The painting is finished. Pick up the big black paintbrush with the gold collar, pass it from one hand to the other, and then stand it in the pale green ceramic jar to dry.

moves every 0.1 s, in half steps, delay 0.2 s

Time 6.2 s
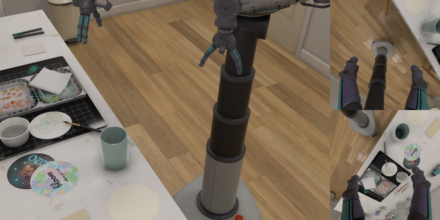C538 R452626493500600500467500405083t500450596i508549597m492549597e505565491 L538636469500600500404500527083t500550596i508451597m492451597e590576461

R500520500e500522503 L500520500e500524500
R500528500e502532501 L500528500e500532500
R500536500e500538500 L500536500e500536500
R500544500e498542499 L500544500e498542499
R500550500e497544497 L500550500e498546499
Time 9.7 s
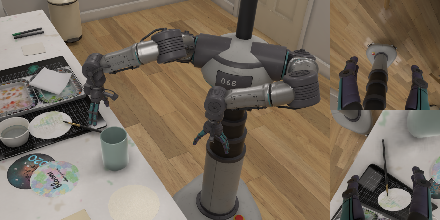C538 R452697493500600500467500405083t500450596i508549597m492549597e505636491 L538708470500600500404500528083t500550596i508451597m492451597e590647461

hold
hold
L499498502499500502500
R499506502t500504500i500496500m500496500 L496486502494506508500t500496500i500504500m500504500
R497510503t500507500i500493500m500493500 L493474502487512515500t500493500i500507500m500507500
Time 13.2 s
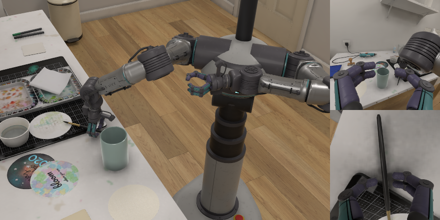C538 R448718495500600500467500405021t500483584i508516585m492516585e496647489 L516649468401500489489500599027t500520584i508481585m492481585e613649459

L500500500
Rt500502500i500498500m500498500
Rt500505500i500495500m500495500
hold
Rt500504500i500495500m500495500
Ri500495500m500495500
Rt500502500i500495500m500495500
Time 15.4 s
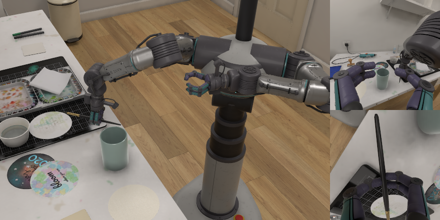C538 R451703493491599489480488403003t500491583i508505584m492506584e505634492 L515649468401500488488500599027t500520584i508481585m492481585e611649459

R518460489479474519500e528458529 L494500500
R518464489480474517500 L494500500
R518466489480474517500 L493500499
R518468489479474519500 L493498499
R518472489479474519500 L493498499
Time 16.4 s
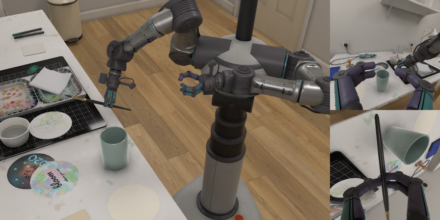C538 R460684486476579444536454419003t500491583i508505585m492506584e515616508 L511649467401500488488500599027t500520584i508481585m492481585e607649458

R518480489480474517500t500506497i500494496 L490500499
R516480487480474517500 L490500499
R516482487479474519500 L490498499
R516482487479474519500 L490498499
R516482487479474519500 L490500499
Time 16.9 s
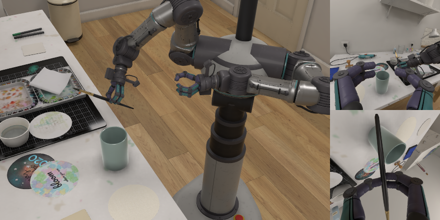C538 R465678482480562425562448441003t500491583i508505584m492505584e514613513 L508649467401500488488500599027t500520584i508481585m492481585e605649458

R517484486479474519500 L490500499
R519484487479474519500 L490500499
R518484489479474519500 L490500499
R516486487479474519500 L490500499
R517486486479474519500 L490498499
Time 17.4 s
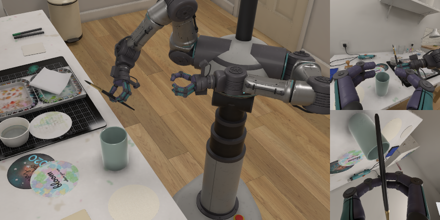C538 R470673478491543410582452469003t500491583i508505584m492505584e510613515 L506649467401500488488500599027t500520584i508481585m492481585e602649459

R519486484479474519500 L491498498
R519488484480474517500 L490500499
R517488486480474517500 L490500499
R517488486479474519500 L493500499
R519490484479474519500 L493500499
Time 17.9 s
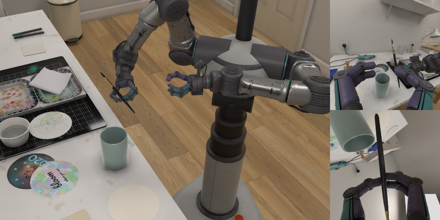C538 R475669474508524403594465499003t500491583i508505584m492505584e503614516 L503649466401500488488500599027t500520584i508481585m492481585e599649459

R520490483479474519500 L492500501
R521490481479474519500e486512486 L492498501
R521492481480474517500 L493498499
R521492481481478516500 L494500498
R521494481483480514500 L494500500
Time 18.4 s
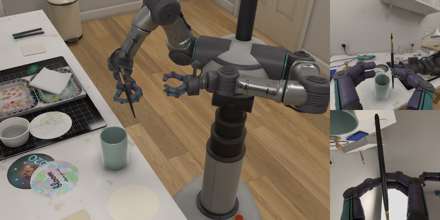C538 R480666469529508405595484527003t500491583i508505584m492505584e498617513 L501649466401500488488500599027t500520584i508481585m492481585e597649459

R524498481487482512500 L494500500
R523498483489486509500 L494498500
R515498489 L497498500
hold
R500500500500500500500 L500500500
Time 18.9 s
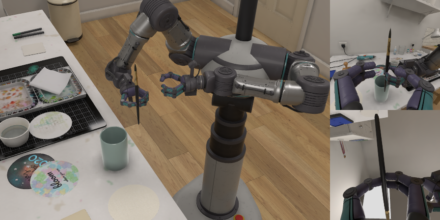C538 R486665464544500410590500544003t500491583i508505584m492505584e498619510 L499649466401500488488500599027t500520584i508481585m492481585e596649459

R500500500
L496500499
L474498499501500498500
L452496498
L444496497
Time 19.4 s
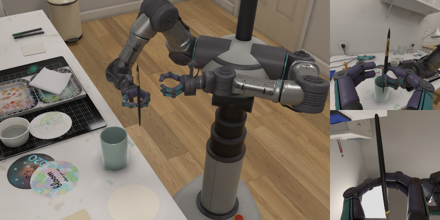C538 R487665464544500410590500544003t500491583i508505584m492505584e498619510 L498649466401500488488500599027t500520584i508481585m492481585e594649460

L451496495
L461498496
L470498498498500499500
L484500500
L496500502500500500500
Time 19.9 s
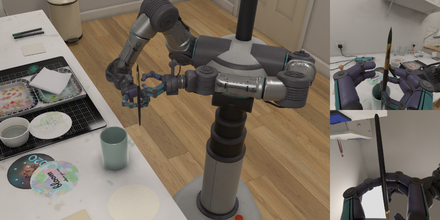C538 R487665464544500410590500544003t500491583i508505584m492505584e498619510 L485648465401501489489500599027t500520584i508481585m492481585e582648464

L500498500
hold
Lt500497500i500502500m500502500
Lt500494500i500505500m500505500
hold
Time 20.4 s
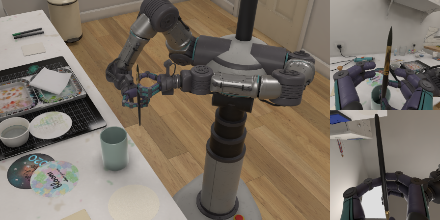C538 R486665464544500410590500544003t500491583i508505584m492505584e498619510 L484648465401501488488500599027t500520584i508481585m492481585e582648464

Li500505500m500505500
Lt500498500i500505500m500505500
Lt500498500i500505500m500505500
Lt500498500i500505500m500505500
Lt500497500i500505500m500505500
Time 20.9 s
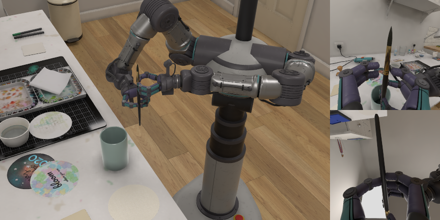C538 R486665464544500410590500544003t500491583i508505584m492505584e498619510 L484648465401501488488500599014t500514584i508488585m492488585e582648464

Lt500496500i500505500m500505500
Lt500496500i500505500m500505500
Lt500498500i500505500m500505500
Lt500499499i500501499m500501499
Lt500496496i500502497m500503497
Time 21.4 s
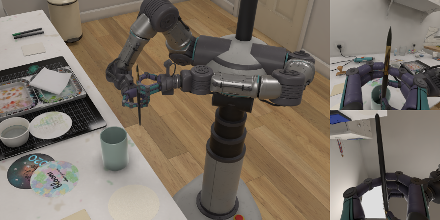C538 R486665464544500410590500544003t500491583i508505584m492505584e498619510 L484648465401501488488500599005t500510585i508494585m492494585e582648464

Lt500493494i500504496m500505496
Lt500493495i500505496
Lt500493496i500506497m500506497
hold
hold
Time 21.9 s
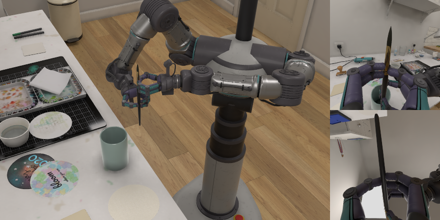C538 R486665464544500410590500544003t500491583i508505584m492505584e498619510 L484648465401501488488500599003t500509583i508495584m492495584e582648464

Rt500503499i500497498m500497498
R500496500t500500501i500499500m500499500 L500496500
Rt500499500i500501500m500501500
R499496504 L502496501
R491498516t500499499i500501499m500501499
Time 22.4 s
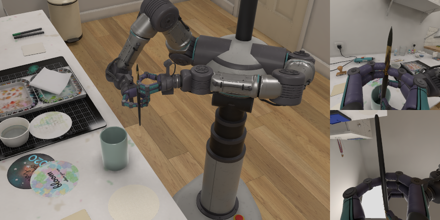C538 R486665464544500410590500544005t500489584i508506585m492506585e498619510 L484647465401501488488500599003t500509583i508495584m492495585e582648464

R481500531502500501500i500501499m500501499
R468502544506500502500t500495500i500505500m500505500
R456504552510500506500t500492500i500510500m500510500 L496500499
R440506559516500509500t500490501i500512501m500512501e466498537 L481504497499500507500
R427510561522500511500t500489500i500513500m500513500e461502540 L464510496497500516500
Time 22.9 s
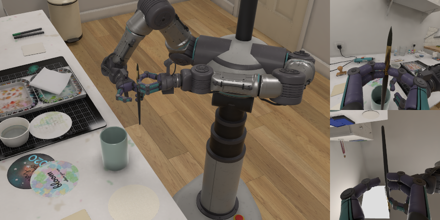C538 R480665473544505410590500544015t500485584i508511584m492511584e494618514 L483647465401501488488500599003t500509583i508495584m492495585e581647465

R417512561527500512500t500489500i500512500m500512500e462510523 L456512494496500517500
R415514557530500515500t500489503i500512502m500512502 L460510492497500516500
R422514549530500515500t500488507i500512505m500512505 L477506496498500512500
R434512538527500512500t500488509i500511508m500512508
R462506520515500507500t500489508i500509509m500509509 L500500500t500493497m500506496
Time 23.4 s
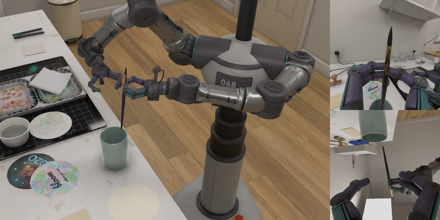C538 R458669489542532415590500544050t500468587i508529587m492530587e484621520 L474650463401488489489501599003t500509583i508495584m492495585e572661467

Rt500489505i500511507m500510507
Rt500490503i500512504m500511504
R502498501m500509501
hold
Ri500501500m500501500
